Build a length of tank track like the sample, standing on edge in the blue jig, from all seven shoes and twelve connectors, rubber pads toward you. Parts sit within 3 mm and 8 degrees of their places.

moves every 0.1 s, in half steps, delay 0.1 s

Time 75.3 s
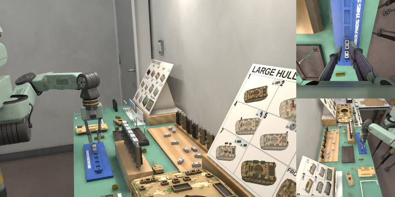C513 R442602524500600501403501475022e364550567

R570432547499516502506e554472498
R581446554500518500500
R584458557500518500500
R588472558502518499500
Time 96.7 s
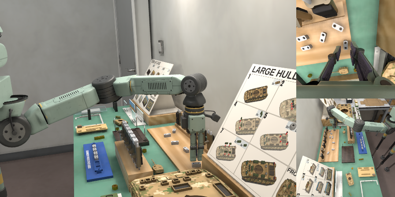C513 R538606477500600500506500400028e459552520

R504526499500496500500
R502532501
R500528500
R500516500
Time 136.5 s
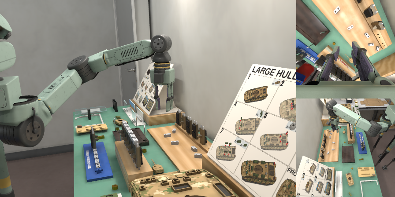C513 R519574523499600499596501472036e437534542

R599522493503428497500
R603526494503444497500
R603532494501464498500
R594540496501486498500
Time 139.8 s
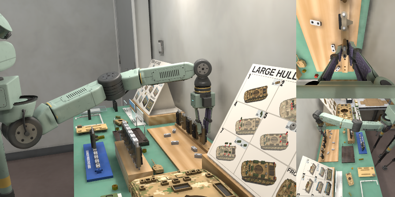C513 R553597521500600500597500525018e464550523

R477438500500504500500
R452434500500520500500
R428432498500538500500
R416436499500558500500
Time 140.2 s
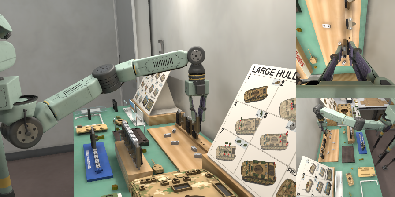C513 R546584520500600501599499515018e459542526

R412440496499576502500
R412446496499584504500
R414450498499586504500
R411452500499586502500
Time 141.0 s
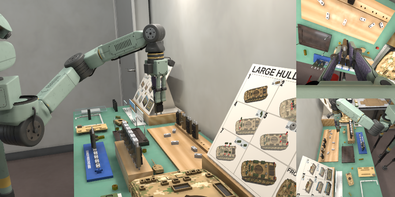C513 R504561519501600501541500409018e424532548

R401482499499586502500
R399490499499588504500e430514531
R399498499499586504500e423508525
R398504496499588502500e416506521
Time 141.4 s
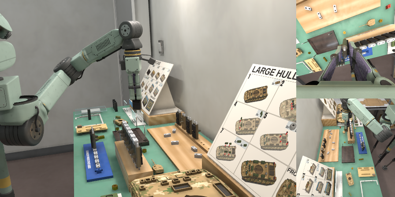C513 R485559518501600501485501401018e413535554

R398510496499586502500e411506518
R400518497499586504500e406506513
R403528498499586504500e406516511
R409542499499582502500e401518505
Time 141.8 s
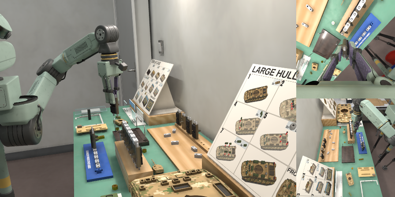C513 R460563517501600501423501436018e388538558

R414558498498576501500e401524501
R428572498497554503500e412528498
R445582498499532502500e420522491
R465584499499514502500e444522494
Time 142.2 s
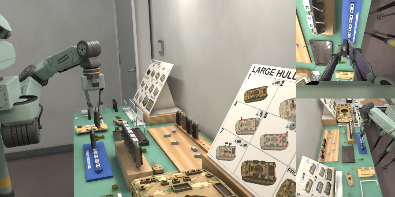C513 R444578517500600501404500472018e368543558

R480580499e468534504
R490566499e486534507
R496548499e490524506
R501524498
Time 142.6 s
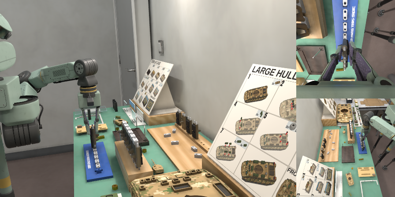C513 R441593516500600500403500474018e364549558

R500506500
hold
hold
hold
R499506504
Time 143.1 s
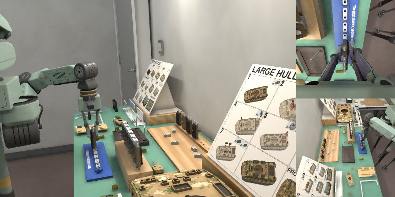C513 R441594516500600500403500474018e364550558

R498512508
R498518508
R499520504
R500518500
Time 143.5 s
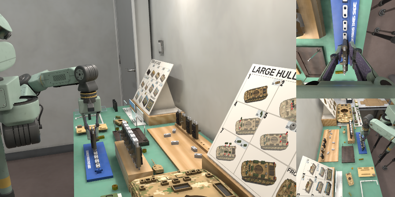C513 R441597518500600500403500474018e363552559

R500516500
R500510500
hold
hold
R500502500500502500510
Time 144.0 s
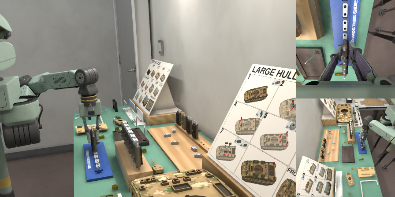C513 R441600518500600500403500474018e362553559

hold
hold
hold
hold
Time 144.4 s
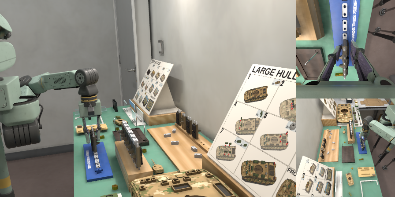C513 R441600518500600500403500475028e362554559

hold
R500488500
R500470500
R504448501
R512426501
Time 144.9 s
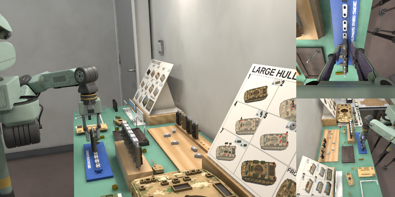C513 R441595518500600500403500475029e363551559

R534420505
R563428510e561446497
R587444514500500500507
R599456516
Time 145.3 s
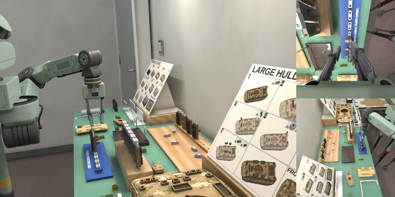C513 R451579519500600500403500475029e375540558

R607468518
R608480520
R608490520
R613496519
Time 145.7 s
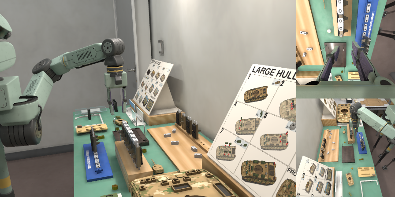C513 R474573524499600500403499475036e397535557

R613502519
R613506519
R611508519
R611512519
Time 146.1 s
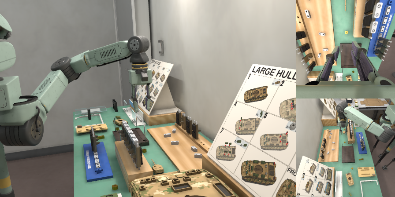C513 R498573528499600499403499475036e418536553

R613516519
R611520519
R609522518
R608522520
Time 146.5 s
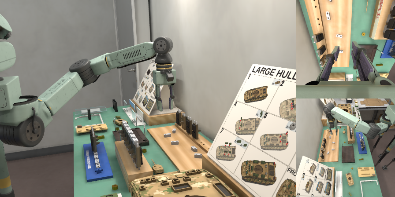C513 R522576532499600499403499475036e439539544

R608528520
R603536517
R577544512
R542546507
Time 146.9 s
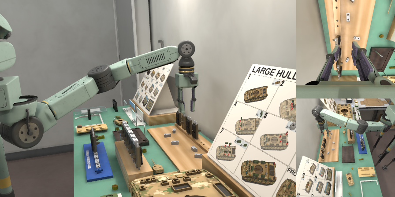C513 R544582536499600499403499475036e459546527

R517536506
R505518503
hold
hold
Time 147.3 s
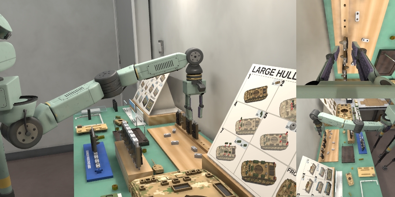C513 R547588537500600500403500475036e460548527

hold
hold
R499512502
R499526502
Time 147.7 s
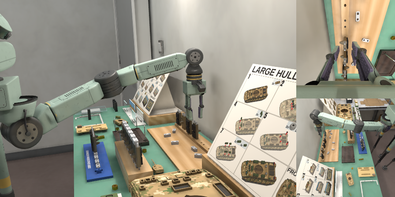C513 R548588537500600500403500475036e460548527

R499536502
R500538500
R500536500
R500530500
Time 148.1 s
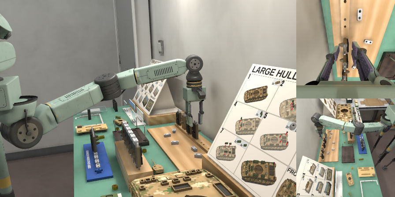C513 R547596537500600500403500475036e459551530

R501516498
hold
R500500500
R500500500500500500464
hold
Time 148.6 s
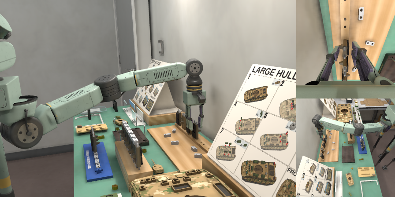C513 R547599537500600500403500475035e458553532

hold
hold
hold
hold
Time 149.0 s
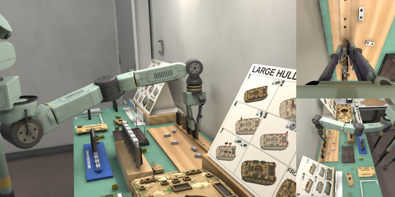C513 R547599537500600500403500475019e458553532

hold
hold
hold
hold
R500484500
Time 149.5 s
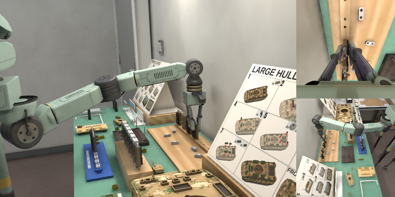C513 R547599537500600500403500475018e458553532

R498464499
R490446497
R479436494
R454432488
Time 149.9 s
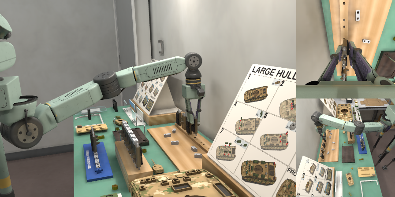C513 R545589536500600500403500475018e457548531

R430430482
R415432478
R413436475
R411442475e427458533
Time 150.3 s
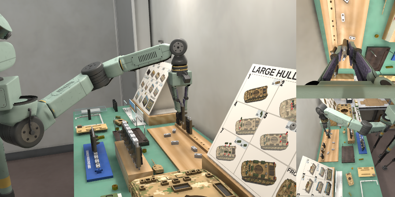C513 R531576532501600501403501475018e446541539

R408446474e426460528
R404450473e425464526
R402454472
R402462472
